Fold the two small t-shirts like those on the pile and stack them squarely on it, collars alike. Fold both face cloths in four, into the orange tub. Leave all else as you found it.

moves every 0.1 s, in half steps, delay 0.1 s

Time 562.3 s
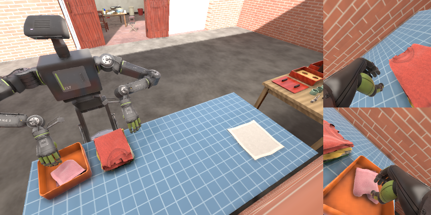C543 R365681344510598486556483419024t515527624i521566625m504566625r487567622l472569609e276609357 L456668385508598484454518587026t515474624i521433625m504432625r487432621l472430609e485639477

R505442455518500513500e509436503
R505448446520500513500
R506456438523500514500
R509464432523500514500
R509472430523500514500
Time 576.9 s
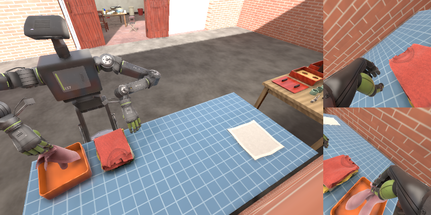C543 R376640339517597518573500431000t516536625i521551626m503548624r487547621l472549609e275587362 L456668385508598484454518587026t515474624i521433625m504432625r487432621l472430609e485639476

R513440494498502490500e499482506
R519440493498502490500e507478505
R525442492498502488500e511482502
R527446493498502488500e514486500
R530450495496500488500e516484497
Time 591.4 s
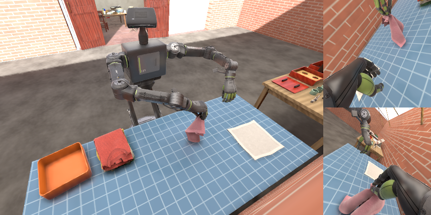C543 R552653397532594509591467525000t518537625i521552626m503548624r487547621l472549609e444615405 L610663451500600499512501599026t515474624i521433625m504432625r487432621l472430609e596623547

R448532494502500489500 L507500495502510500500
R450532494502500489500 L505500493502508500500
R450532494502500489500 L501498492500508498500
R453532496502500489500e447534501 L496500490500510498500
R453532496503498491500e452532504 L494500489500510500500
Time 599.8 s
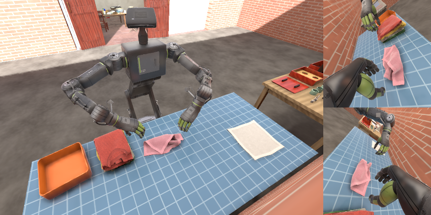C543 R464661371515599502599485508050t515514624i521579626m504579625r488580621l472582610e378619415 L532667391500600501577499564050t515485624i521421625m504420625r487420621l473418609e569635473

R476480478499506508500 L437518464500510500500
R478480479499504508500 L441520465500510500500
R481482481499504508500 L446522468498508500500
R481482481499504508500 L451524472498506500500
R483482483499504508500 L455526473500506500500
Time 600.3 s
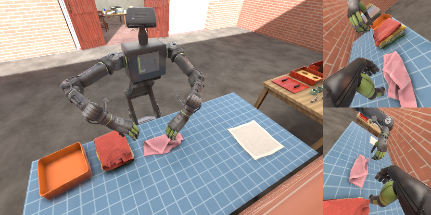C543 R457655364508600501600492503050t515514624i521579626m504579625r488580621l472582610e380617414 L515673380500600501582500557050t515485624i521421625m504420625r487420621l473418609e554633463

R485482484499504508500 L457528475e447490474
R487484484499502508500 L460528478498504500500e454486477
R488488488499502508500 L466526481e456488481
R493492493 L482516489e471490485
hold
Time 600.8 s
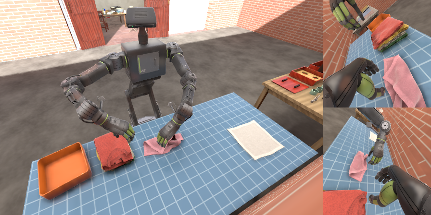C543 R453651360501600501600499501050t515514624i521579626m504579625r488580621l472582610e382614412 L505680374500600501584500554050t515485624i521421625m504420625r487420621l473418609e542630457

L502500502
hold
hold
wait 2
L503500504
hold
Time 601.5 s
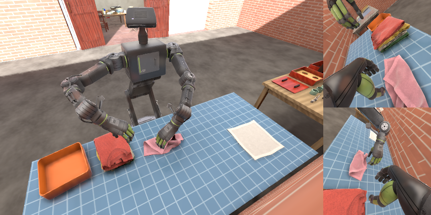C543 R453651359501600501600499501050t515514624i521579626m504579625r488580621l472582610e382614412 L505680373500600500584500554050t515485624i521421625m504420625r487420621l473418609e542630457

hold
hold
L482502503500494500500t500494500i500505500m500505500r500505500l500505500
L464504502500488500500e500496500
Re500492500 L452508502498484500500i500505500m500505500r500505500l500505500e499494496
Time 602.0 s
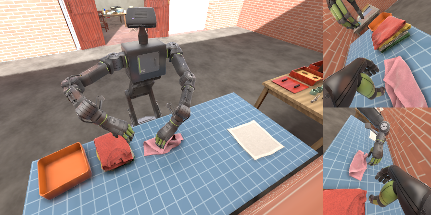C543 R453651359501600501600499501050t515514624i521579626m504579625r488580621l472582610e382614412 L501680373500600501582500557042t515481624i521424625m504424625r487424621l473422609e542630457

L451510500498480500500t500496500i500505500m500505500r500505500l500505500e497490496
L451516500498480500500i500502500m500501500
R503500504 L453522498500480500500t501487498i500506499m500503499
L455528497500482500500t500496500i500502500
L461530498498482500500t501489497i500507499m500505499
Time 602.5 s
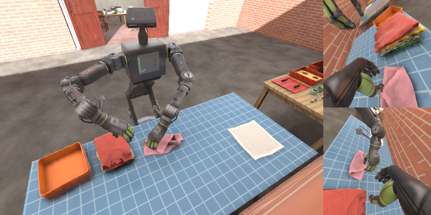C543 R453651359501600501600499501050t515514624i521579626m504579625r488580621l472582610e382613412 L488686372500600500570500571027t516471624i521431625m504429625r487429621l473427609e538630456

L467536497498484500500t499506501i500498501m500500501
L473542498500486500500m500499501
L478544500500488500500
L484540499498490500500i500499500
L492524499
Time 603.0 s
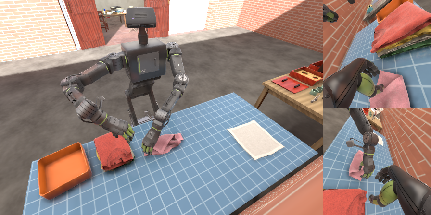C543 R453651359501600501600499501050t515514624i521579626m504579625r488580621l472582610e382613412 L481696371500600500560500580033t515477624i521429626m504429625r487429621l473427609e530635456

L498508500
hold
hold
L502504500500508498500
L501510496500518498500
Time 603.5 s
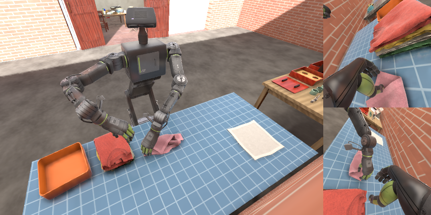C543 R453651359501600500600499501050t515514624i521579626m504579625r488580621l472582610e382613412 L481698370501600500562500579033t515477624i521429626m504429625r487429621l473427609e528636455

L497512494500522500500
L497508496500518500500
hold
L500500502500502500500
L502500502
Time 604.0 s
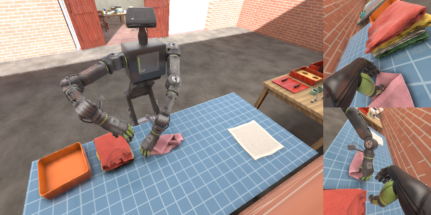C543 R453651359501600501600499501050t515514624i521579626m504579625r488580621l472582610e382613412 L480700369501600500571499571033t515477624i521429626m504429625r487429621l473427609e519635455

hold
hold
hold
L500502502
Le497488496
hold
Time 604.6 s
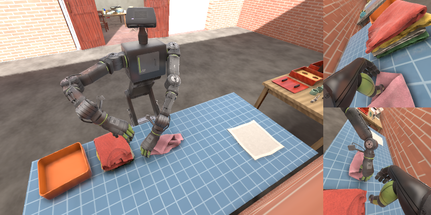C543 R453651359501600501600499501050t515514624i521579626m504579625r488580621l472582610e382613412 L480700369500600500571500570033t515477624i521429626m504429625r487429621l473427609e518634455

Le501486496
L501500504
hold
L501504504
hold
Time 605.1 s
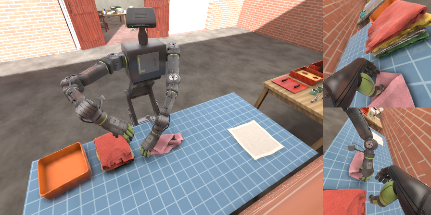C543 R453651359501600501600499501050t515514624i521579626m504579625r488580621l472582610e382613412 L480700369500600500571500571033t515477624i521429626m504429625r487429621l473427609e518633454

hold
hold
Lt500494500i500506500m500505500r500505500l500505500
hold
L501500504i500506500m500505500r500505500l500505500
Lt500495500i500506500m500505500r500505500l500505500
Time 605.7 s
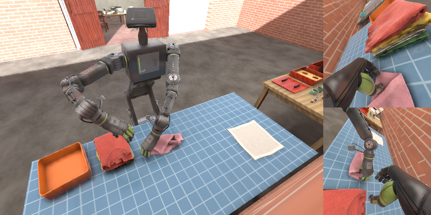C543 R453651359501600501600499501050t515514624i521579626m504579625r488580621l472582610e382613412 L480700369500600500571500571022t515472624i521435626m504434625r487434621l473432609e518633454

Lt500496500i500506500m500505500r500505500l500505500
Lt500496500i500506500m500505500r500505500l500505500
Lt500495500i500506500m500506500r500505500l500505500
Lt500495500i500506500m500505500r500505500l500505500
Lt500495500i500506500m500506500r500505500l500505500
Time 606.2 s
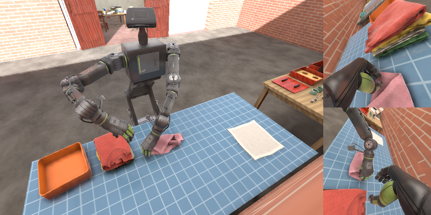C543 R453651359501600501600499501050t515514624i521579626m504579625r488580621l472582610e382613412 L480700369500600500571500571007t515465625i521444626m504442626r487442622l473440609e519633454

Lt500495500i500506500m500506500r500505500l500505500
Lt500495500m500506500r500505500l500505500
L501502504t500495500r500504500l500504500
Lt500494498i500504499m500502499r500503500l500503500e495494497
L503502504t501487495i499508497m500504498
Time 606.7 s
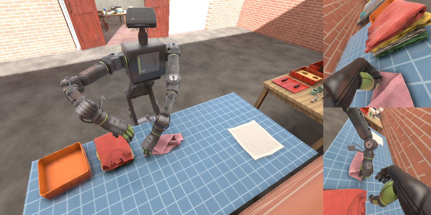C543 R453651359501600501600499501050t515514624i521579626m504579625r488580621l472582610e382613412 L480701370500600500571499571000t515459625i521448626m504450626r487448622l473446609e519632454

Lt502486494i499509496
Lt501491497i499506498m500502499
Lt501497499i500503499m500501500
L500502502m500501500
L500504502t501498499i500503499m500501500e489516506
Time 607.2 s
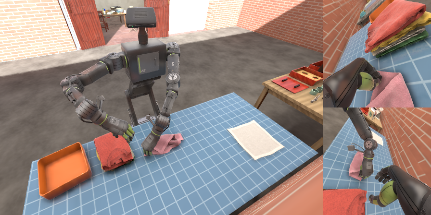C543 R453651359501600501600499501050t515514624i521579626m504579625r488580621l472582610e382613412 L480701369501600500571500571000t514459624i521450626m504451625r487449622l473447609e518632454

L499504504i500501499m500500499
hold
Li500503499r500504500l500502500
L500502502t502485495i499509497m500503499l500504500
L501504504t504475489i498514494m501506498
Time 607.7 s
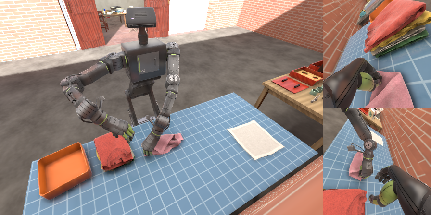C543 R453651359501600501600499501050t515514624i521579626m504579625r488580621l472582610e382613412 L480702369501600500571499571000t514459624i521451625m504451624r487452622l473449609e517634455

L499506504t505469485i498517492m501507497
L503506504i497517492
L501504504
Lm501507496
hold
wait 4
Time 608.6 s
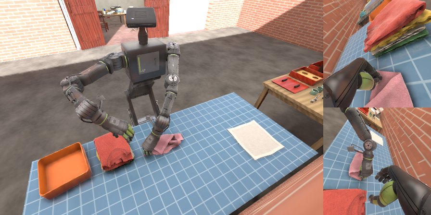C543 R453651359501600501600499501050t515514624i521579626m504579625r488580621l472582610e382613412 L480702369500600500571500571000t513455623i521451625m505451625r487453622l473451609e517634455

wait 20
L503506504
hold
L503506506
L503508506
hold
L503508506
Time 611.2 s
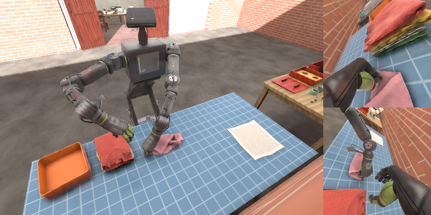C543 R453651359501600500600499501050t515514624i521579626m504579625r488580621l472582610e382613412 L480702369500600500571500571000t513455623i521451625m505451625r487453622l473451609e517635455

L505508505
hold
hold
L505508507
hold
hold
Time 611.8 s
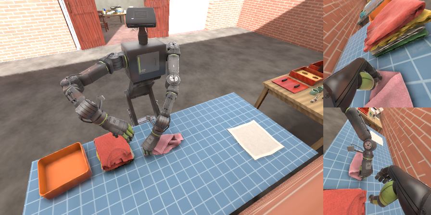C543 R453651359501600501600499501050t515514624i521579626m504579625r488580621l472582610e382613412 L480702370500600500571500571000t513454623i521451625m505450625r487453622l473451609e519635455

L505508505
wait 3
L509494505500502500500
L513480506
L515468506
L511464504
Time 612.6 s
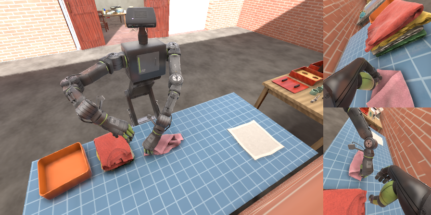C543 R453651359501600501600499501050t515514624i521579626m504579625r488580621l472582610e382613412 L482698370500600500572500570000t513454623i521451625m505450625r487453622l473451609e525633454

L511466504502502500500
L511466504
L511464504500502502500t504483492i499510495m499505497r500496500l500496500
L511466502
L507480503t505478489i498514493m500507496
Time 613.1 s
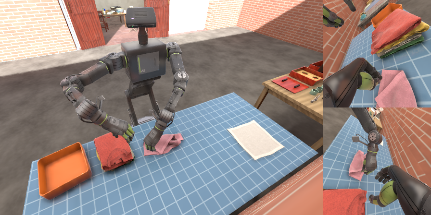C543 R453651359501600501600499501050t515514624i521579626m504579625r488580621l472582610e382613412 L485689371500600500573500569000t513454622i522450625m504450625r487450621l473448609e532628454

Lt504483491i498511495m500505497
Lt502492496i499506498m500503499
Lt501501500i499501500m500501500
Lt501503501i499501500m500499501
R503500504 L503500504
